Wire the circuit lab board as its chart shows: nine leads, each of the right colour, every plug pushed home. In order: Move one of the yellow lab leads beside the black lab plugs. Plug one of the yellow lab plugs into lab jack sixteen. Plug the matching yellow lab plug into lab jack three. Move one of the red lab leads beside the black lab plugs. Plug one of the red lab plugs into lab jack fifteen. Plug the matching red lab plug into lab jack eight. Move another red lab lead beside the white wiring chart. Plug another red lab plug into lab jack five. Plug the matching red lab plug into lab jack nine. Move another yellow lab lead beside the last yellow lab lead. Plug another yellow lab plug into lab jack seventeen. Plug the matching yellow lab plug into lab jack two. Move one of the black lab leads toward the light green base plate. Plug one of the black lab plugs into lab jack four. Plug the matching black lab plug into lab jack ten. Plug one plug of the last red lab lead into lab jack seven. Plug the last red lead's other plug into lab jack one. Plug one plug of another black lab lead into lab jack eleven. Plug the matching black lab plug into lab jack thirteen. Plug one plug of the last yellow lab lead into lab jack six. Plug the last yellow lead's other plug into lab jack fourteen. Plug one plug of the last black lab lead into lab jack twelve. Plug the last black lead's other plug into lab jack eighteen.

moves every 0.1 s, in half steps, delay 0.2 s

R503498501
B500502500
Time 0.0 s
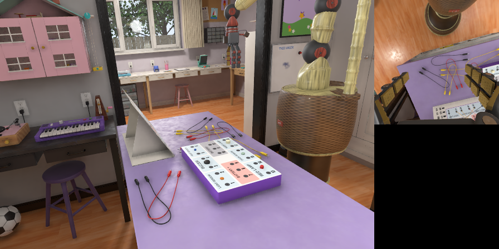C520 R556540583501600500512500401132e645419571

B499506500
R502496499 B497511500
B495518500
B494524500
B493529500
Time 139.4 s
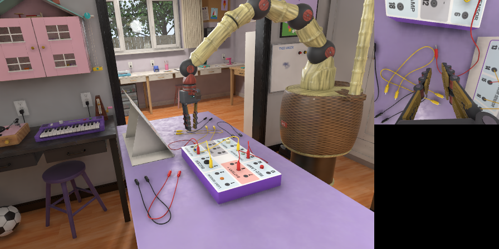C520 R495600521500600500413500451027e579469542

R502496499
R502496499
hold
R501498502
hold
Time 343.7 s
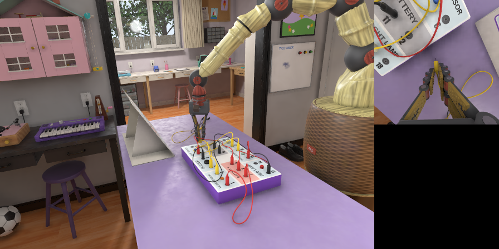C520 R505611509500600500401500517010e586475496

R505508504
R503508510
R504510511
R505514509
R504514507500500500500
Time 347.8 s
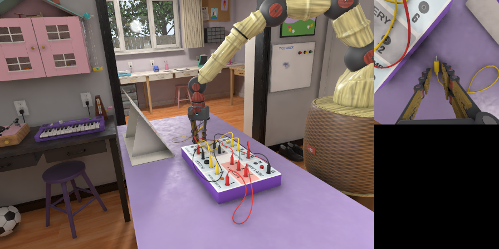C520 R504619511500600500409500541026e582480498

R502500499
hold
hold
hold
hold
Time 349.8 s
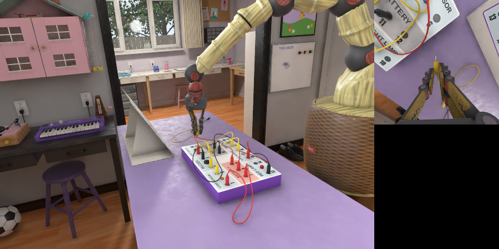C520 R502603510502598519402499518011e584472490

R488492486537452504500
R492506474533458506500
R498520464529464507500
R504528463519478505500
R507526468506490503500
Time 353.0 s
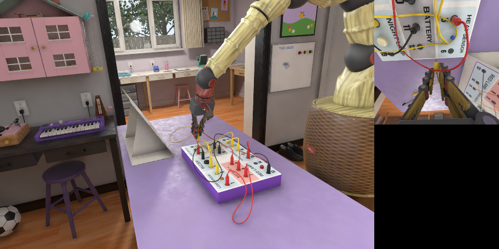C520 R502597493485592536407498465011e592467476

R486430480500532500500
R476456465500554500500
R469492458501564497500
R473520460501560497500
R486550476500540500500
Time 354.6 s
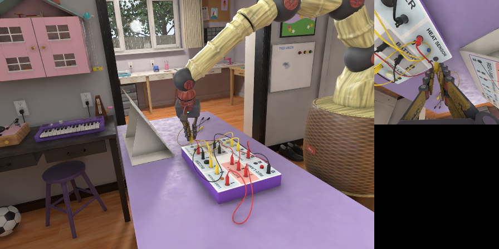C520 R495597483505592539401499516011e580477470

R502506503
R502506503
hold
hold
hold
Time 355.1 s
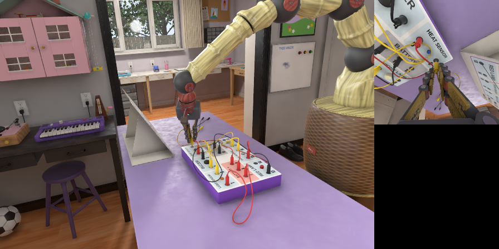C520 R495600483505592539401498516011e580478470

R504506502
R505512501
R505518501
R505520501
R506520503497500499500
R506520506496500500500
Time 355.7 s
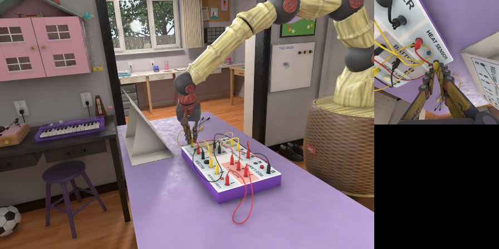C520 R495601483504592539401498516011e579479469

R507514508493500499500
R507512508494500501500
R505506504500500500500
R504500500508500498500
hold
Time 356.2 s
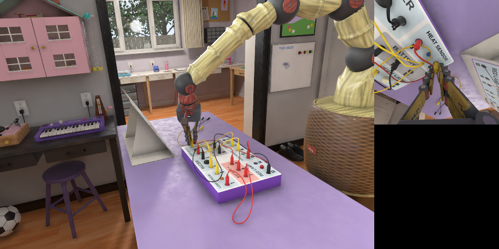C520 R495603483504593536401498516011e579479471

hold
hold
R505500504500500500510
hold
hold
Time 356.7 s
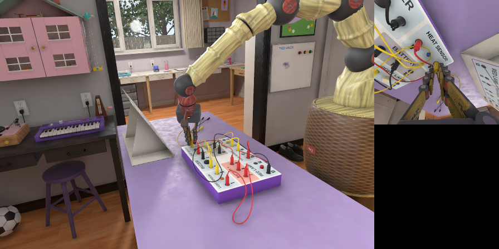C520 R495603483504592538401498516011e579480469

hold
hold
hold
hold
hold
R501486497
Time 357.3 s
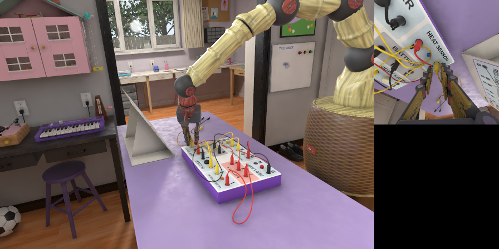C520 R496603483505592539401498516021e579480469

R501468490
R501450486496500500505
R500438484492500502500
R500434488485500502500
R500434496476500502500
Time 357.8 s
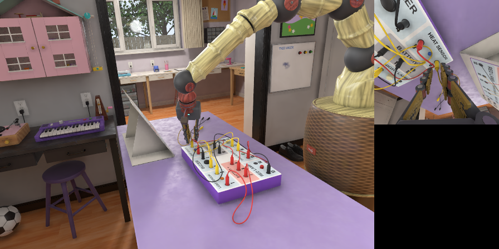C520 R495598481504592538401498516021e580477469

R500444500471500502500
R501458502476500502500
R501476502487500501500
R500488500
hold
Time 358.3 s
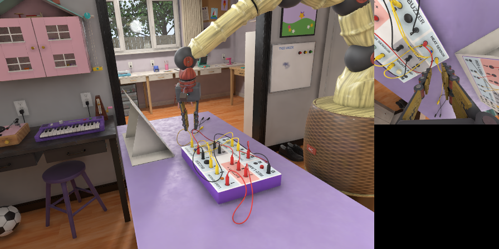C520 R495584479502598521401499516026e587465475

hold
hold
hold
hold
R504498502
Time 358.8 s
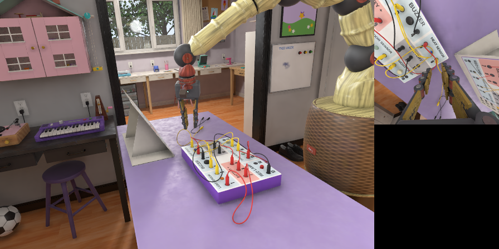C520 R495582479502598518401499516026e587465475

hold
hold
R502496503
hold
R503496505498498501500
R505498520497482499500
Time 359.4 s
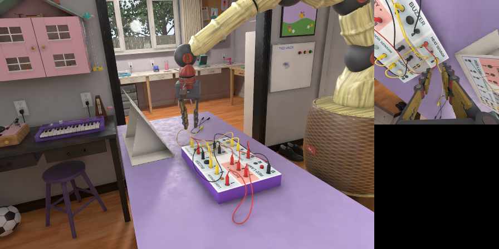C520 R495582479502598518401499516026e587465475

R508498539497462499500
R509498557497444499500
R510498570496430500500
R511500576496424500500
R514502577496422498500
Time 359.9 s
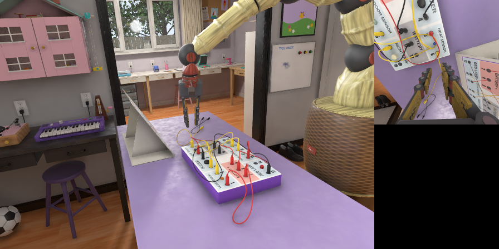C520 R496582488497599515401500484026e589462479

R513502575498422497500
R512500574498422497500
R512500574498422497500
R512500574498422497500
R512500574500422496500
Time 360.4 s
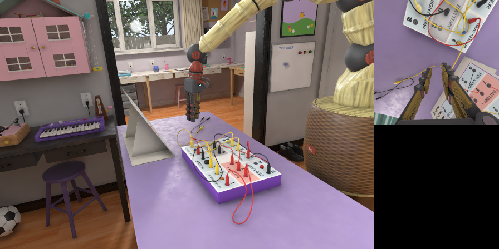C520 R499584508491599506437499422026e593459491

R512500574500422496500
R514502573501424495500
R514502573502424496500
R515500572502422496500
R514500573502422496500
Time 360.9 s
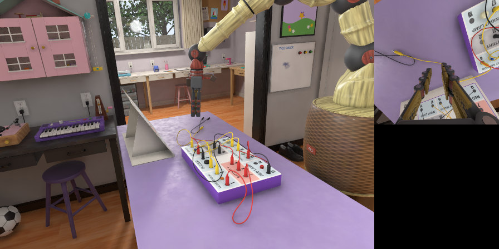C520 R502585528494600499504499400026e593460503

R514500573504422495500
R514502573505422497500
R514502573505422497500
R515508570505426497500
R512534558505438497500
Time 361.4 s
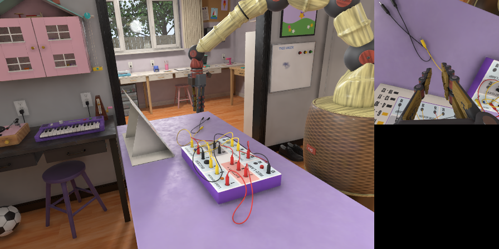C520 R505586548498600497569499428026e591465513

R508560542504454500500
R506564522503474501500
R503546505
R502520496
hold
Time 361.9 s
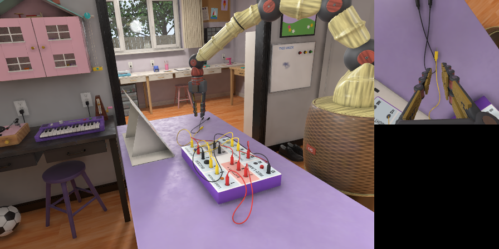C520 R506598561501600499593499463026e587473521

hold
hold
R502498499
hold
R501496497
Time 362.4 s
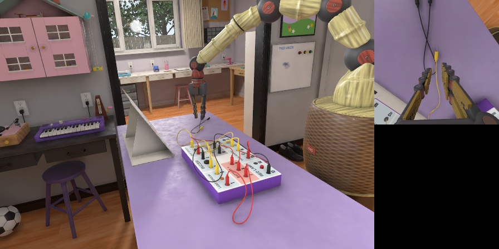C520 R506600560500600500593500463026e587475521

R501496495
R501496495
hold
hold
R505524509500508500500
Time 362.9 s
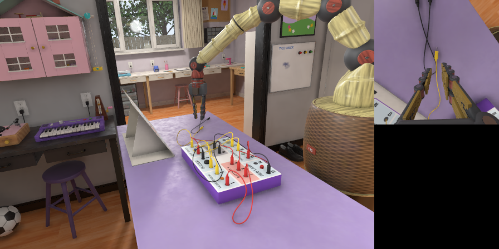C520 R506600560500600500593500463026e586475521

R507554517500518500500
R508570518500518500500
R506564515501514502500
R506550506501508502500
R504536500
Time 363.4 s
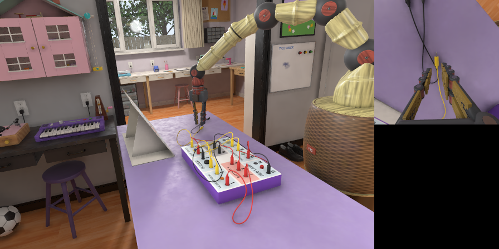C520 R507612563501600499589499454026e584481524

R503516498
Re498528497
hold
R503500498500500500485
hold
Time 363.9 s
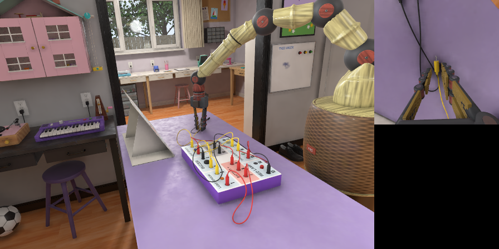C520 R507619564500600500588500452026e583487525

hold
hold
hold
hold
R502498499500500500497
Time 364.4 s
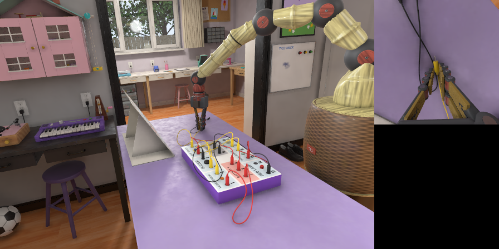C520 R507619564500600500587500452012e583488525

hold
hold
hold
hold
hold
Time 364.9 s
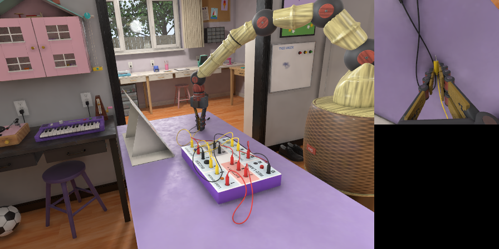C520 R507619564501600499587499451011e582488525

R501472497
R502442496501504502500
R504420486501518502500
R508422474500536500500
R508448461500556500500
